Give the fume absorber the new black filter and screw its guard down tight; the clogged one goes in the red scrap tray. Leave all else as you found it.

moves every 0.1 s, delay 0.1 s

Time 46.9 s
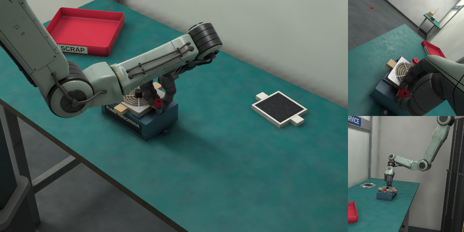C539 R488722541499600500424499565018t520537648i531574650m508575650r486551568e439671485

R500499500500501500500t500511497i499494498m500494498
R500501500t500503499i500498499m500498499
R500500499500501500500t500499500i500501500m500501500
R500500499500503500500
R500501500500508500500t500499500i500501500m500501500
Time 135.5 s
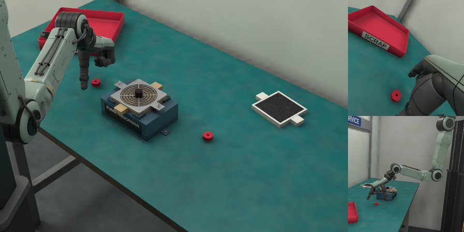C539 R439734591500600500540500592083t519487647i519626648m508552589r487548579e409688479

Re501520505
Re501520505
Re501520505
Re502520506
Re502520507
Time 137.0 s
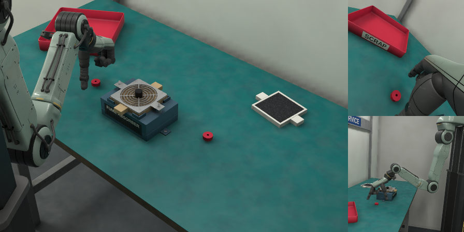C539 R439734591500600500540500592083t519487647i519626648m508552589r487548579e411711486

R502494497t500506501i500498500
R506486493t500510501i500495501
R516480485500498499500t500512501i500492502
R525478476499495498500t500511500i500491501
R529480471499490497500t500511500i500489501
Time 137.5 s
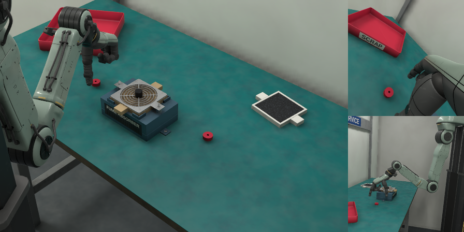C539 R442728588501600500539500592071t519496649i520621649m508552589r487548579e412711485

R529484470498486496500t500511500i500489500
R526489473498484494500t500510497i500490500
R522493477498483494500t500510491i500489496
R519496481498483494500t502511483i500489490
R516497483499483493500t502509483i501490485
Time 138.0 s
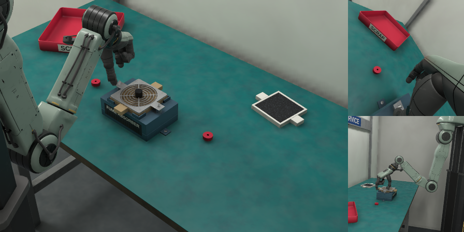C539 R458720572510599499511500599042t520515643i520600648m508552589r487548579e415711482

R514499484500483493500i502491484
R513499486500483494500t501506495i502491490
R512500487500483494500t501506498i502490495
R511501488500483494500t500504500i500497499
R510502488501483494500t500503500i500497500
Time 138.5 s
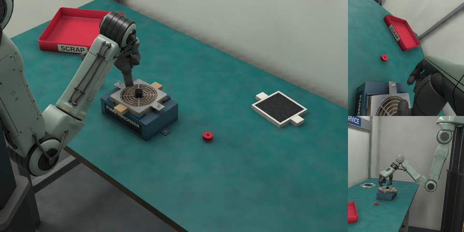C539 R466719564522597506478499598023t522526628i522585630m508552589r487548579e417711480

R509502489502483494500t500505500i500497500
R508502489502483494500t500502499i501492498m500500499r500500499
R508503490502483494500t500499500i500499500m500501500r500500501
R508504491503483495500t500501500i500500501
R508505491503483495500t501504499i501497499m500501500r500501500
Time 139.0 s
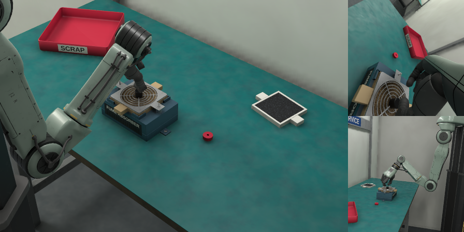C539 R471720559529594517450500587017t522529628i523579630m508552589r487548579e419711479

R507507491503484495500t501512496i502488495m500500496r500500497
R506508493503485496500t500501500i500501500m500500501r499500500
R504510495502489497500r500499501
R502511497501494498500m500500502r500500502
R500509499m500500501
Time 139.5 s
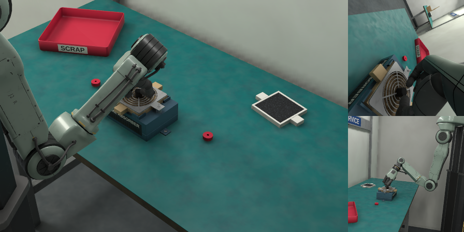C539 R474725556530590532427500568014t522533628i523580630m508553589r486548579e420711478

R500507500
R500504500500500500500
hold
hold
Rt500503500i500497500
Rt500505500i500495500
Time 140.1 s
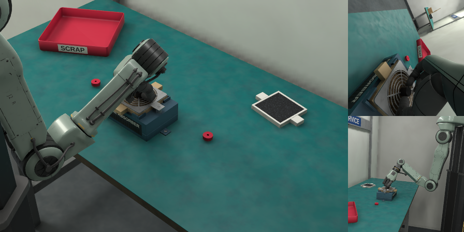C539 R474727555530590532426500567016t522532628i523581630m508553590r486548580e419711477

hold
Ri500495500
Ri500495500
Rt500496500
Rt500497500i500500501
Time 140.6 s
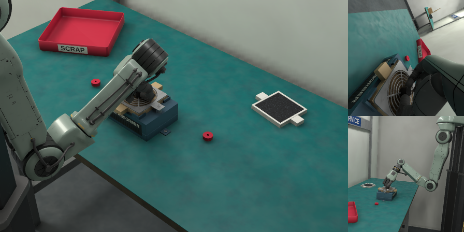C539 R474727555530590532426500567008t522536629i524575630m508553590r486548580e419711477

Rt500501499i500498499m500500499r500500499
Rt501507498i501495498m500499496r500500496
Rt501509497i501493496
Ri501493497m500500496r500500496
Rm500500496r500500497
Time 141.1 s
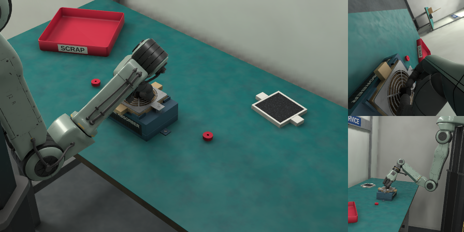C539 R474727556530590532426500567006t522538627i524574629m508552586r486548576e419711477

R500498500t500502499i500496499m500500496r500500497
R500495500t500501500i500497500m500500496r500500497
R500490500m500500496r500501497
R500486500m500500496r500501497
R507483505t500503499i501495498m500501497r500501497
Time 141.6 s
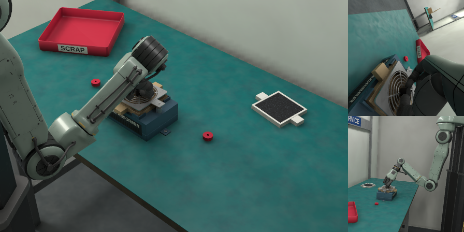C539 R474725555530590532426500567007t522537628i524574631m508552581r486549572e420711477

R518482512t500504499i501494497m500501498r500501497
R531486519t500504499i501492496m500501498r500501498
R541494526t500505499i501495498m500501498r500502498
R545502530t501505499i501496499
R544508531t500499502i500501503m500499513r500498512
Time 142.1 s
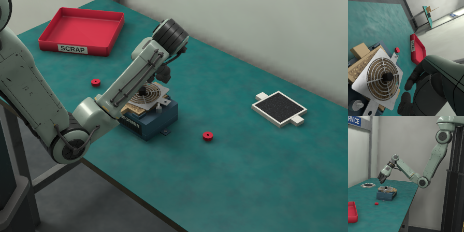C539 R486718564529590532426500567000t522542627i525568628m508553577r486551568e434707486

R543512530t500501502i500499503r500497512
R534512523t499502502i499498502
R517507511t499504500i500495500
Rt500505500
Rt500504500
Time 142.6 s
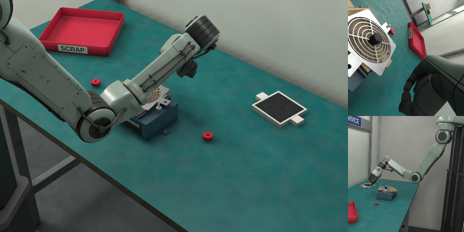C539 R505723577529590532426500567000t522546629i525565631m508552589r486549579e448700496

Rt500504500
Rt500501499i500497499m500500499r500500499
Rm500500497r500500497
R498499499t500498499i500499499m500500498
R494497496t500492501i499509500m500501500r500500499
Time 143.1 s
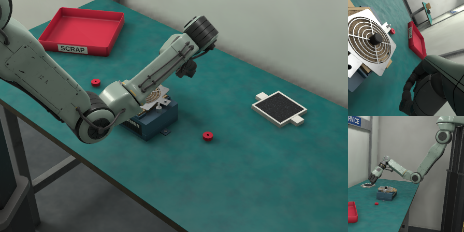C539 R505723577530590532426500567000t522548629i525563631m508552588r486549578e447700496

R488496493t500486502i498516500m500500502r500500502
R484496490t501486501i498517500m500500502r500500503
R479494486m500500502
R474494483t500496499
R471494482500499500500
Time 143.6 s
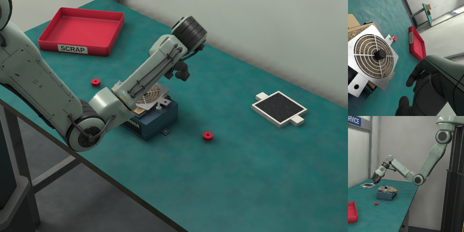C539 R498721572530590532426500567014t522533630i523580631m508552589r486549579e442703492

R470495482
R472498483
R476500485
R480503488
R484505490
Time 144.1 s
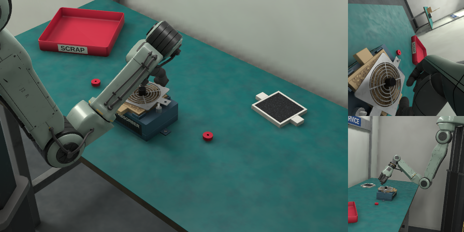C539 R483719562530590533426500567016t522532629i523581631m508553590r486549580e430708485

R488508492
R492510495
R496509497
R499509499
R500508500
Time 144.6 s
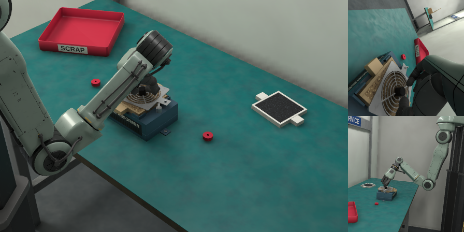C539 R477724558530590533426500567016t522532629i523581631m508553590r486549580e424710480

R500506500
R500505500
R500505500
hold
hold
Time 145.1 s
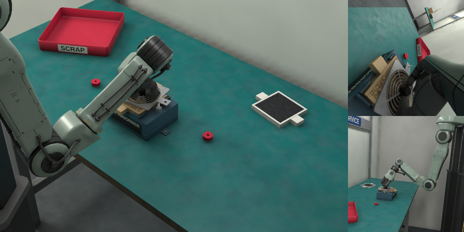C539 R477727558530590533426500567016t522532629i523581631m508553590r486549580e423711479

R500500500501499501500t500501500i500499500
R500500500502499502500t500504500i500496500
Rt500505500i500495500
Ri500495500
Ri500495500
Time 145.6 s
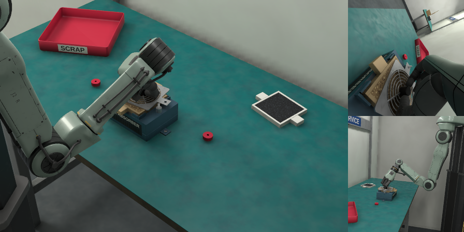C539 R477727559528590534425498566010t522535629i523577631m508553590r486549580e423711479

Rt500501500i500495500
Ri501495500
Rt501500498i501497498m500500499r500500499
R500499500t501504497i501495497m500499496r500500496
R500497500t501508496i501492495
R501495500m500500496r500500496
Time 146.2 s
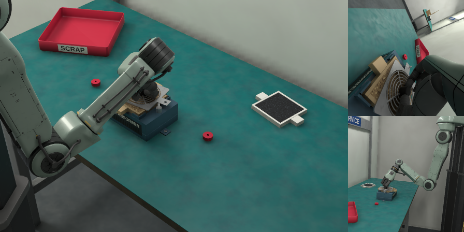C539 R477727559528590534425498566008t523536628i524573630m508553589r486549579e423711479

R500493500t500509497i501491496m500500496r500500497
R500491499m500500496r500500497
R500490499m500500496r500501497
R501489500i502490496m500500496r500501497
R501488500
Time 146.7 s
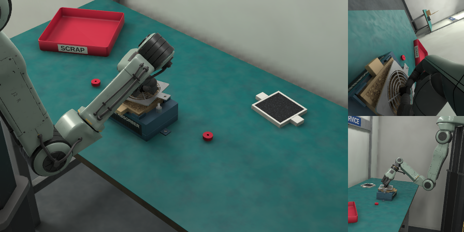C539 R477723559528590534425498566005t522538628i524574631m508552582r486549573e424710480

R501488499t502507498m500500496r500501497
R501490499
R502494499
R501497499t501506498i501491495m500502498r500501498
R500499500500500501500i501492495
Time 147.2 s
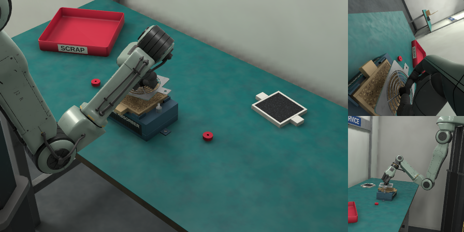C539 R477719559528590534425498566005t522538628i524573631m508552577r486550569e426710481

hold
R500499500
R502492501500501500500
R506486504500502500500
R517487512500505501500t501508496i502492496
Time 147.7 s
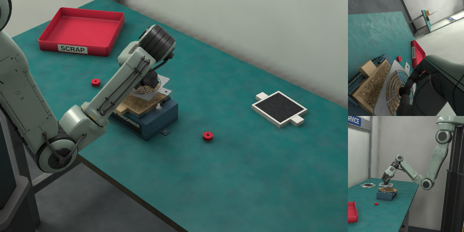C539 R477717559528590534426497567007t522537629i524572630m508554576r486551568e427710482

R529492519500507501500i502491496
R537502525501507501500
R539511527501507501500
R539518526501506500500
R538521525501504499500
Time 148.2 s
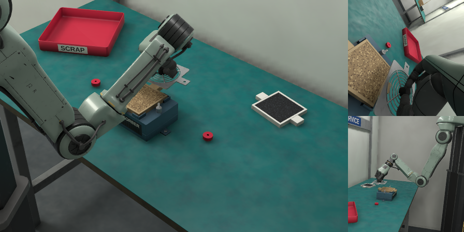C539 R493716570529590531434496575007t522537628i525572630m508554576r486551568e438705490

R537524524501503499500
R536526524501503499500
R534528523
R531528520500502499500
R525525516
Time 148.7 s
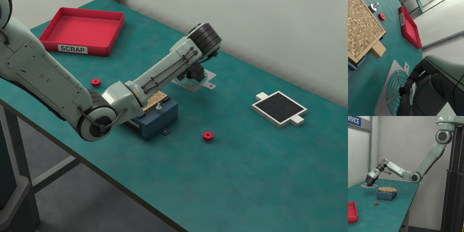C539 R513730583531590530438495578007t522537628i525572630m508554576r486551568e450698498

R518522512
R512518509
R508515506501500500500
R505512503
R503510501
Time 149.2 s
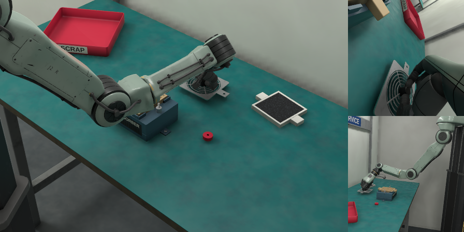C539 R523741589531590529439495579007t522537628i525572630m508554576r486551568e457692503

R502508501
R500506501
hold
hold
R500500499
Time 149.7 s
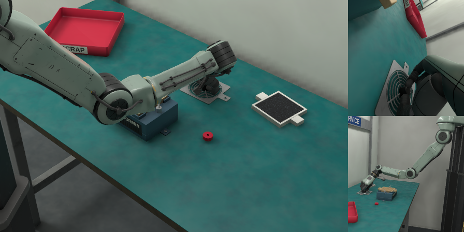C539 R524746590531590530439495579007t522537628i525572630m508554576r486551568e458692503

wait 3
Rt501504499i501496498
Rt500501500i500499500
Rt500499500i500501500
hold
Rt500499499i500501499
Rt500498500
R500497500t500494500i499505499m500500501r500500501
R500494500t500490501i498511500m500499506r500498506
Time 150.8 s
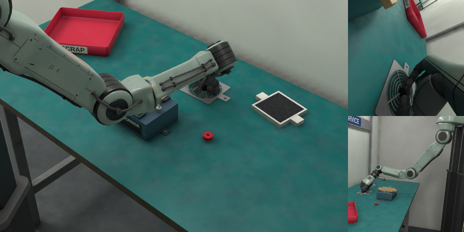C539 R524746590531590530439495579010t522535628i525575630m508554576r486551568e458692503

R499490500t500492501m500499507r500499506
R498487499t500497500m500500507r500499506
R493482497500499499500m500500507r500499506
R487478493500498499500m500499506r500499505
R477476487500497498500t500501500i500499500m500499505r500499504
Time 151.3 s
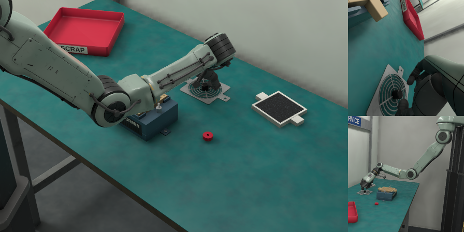C539 R522738589532590530438495578023t522527629i523585630m508553585r486549576e456693502

R469476482500496498500
R462478480500495498500
R459482478500494498500m500500501r500500501
R459487477500494498500
R461492478500494498500
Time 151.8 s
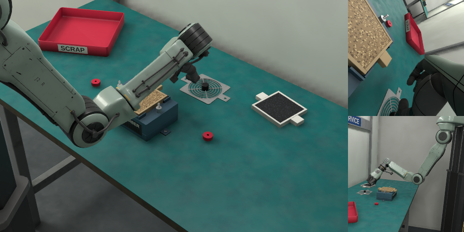C539 R503726579534588534432498573021t522528629i523584630m508552589r486549579e444702494

R466498481500495499500
R472503485500496499500
R480508489500497499500
R487511493500498500500
R493512496
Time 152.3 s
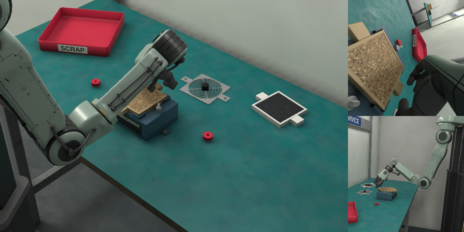C539 R489726570534587537427500568021t522528629i523584630m508552590r486549580e431708486

R497510499
R499509500
R500507500
hold
R500501500
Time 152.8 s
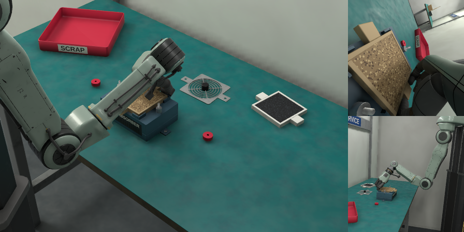C539 R487732569533587537426500567021t522528629i523584630m508552590r486549580e428709484

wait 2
Rt500501500i500499500
Rt500505500i500495500
hold
Ri500495500
Rt500502500i500495500
Rt500497500i500495500
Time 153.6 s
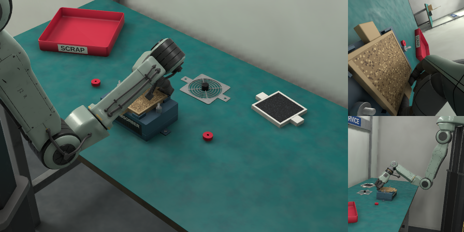C539 R487732569533587537426500567015t522532629i523580631m508552590r486549580e428709484

Rt500500499i500498499
Rt501508497i502491496m500500497r500500497
Rt502517494i503484492m500499496r500500496
Rt502519492i503482490
Rt502517493i503483491m500500496r500500497
Rt502519493i504481491m500500496r500500497
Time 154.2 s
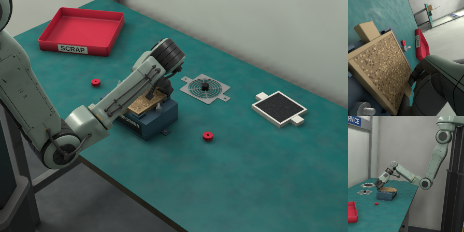C539 R487732570533587537426500567012t522533628i523577630m508552587r486549577e428709484

Rt502515495i503484493m500500496r500500497
R500497499t501510496i502488495m500500496r500501497
R500495499t500511495i501487494m500500496r500501497
R500490499t501513494i502486493m500500496r500501497
R499487499t501509496i502489495m500500496r500501497
